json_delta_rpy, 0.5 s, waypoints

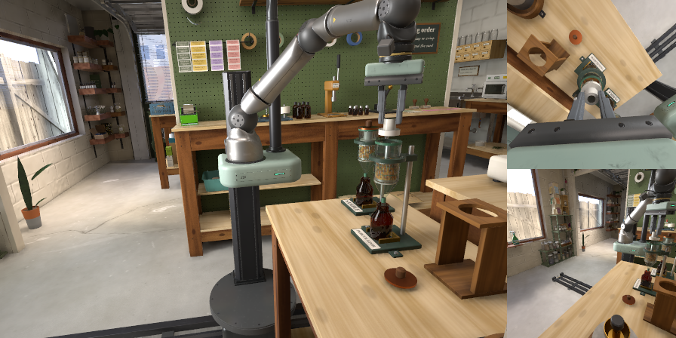R 550 282 313, 0 0 -100, -65 -76 0, 25. Base. Camera 1150 -116 394, -95 13 -27, 14 99 -5

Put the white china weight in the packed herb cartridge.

{"arm": {"position": {"x": -0.4, "y": 0.8, "z": -28.1}, "grip": 0.01}}
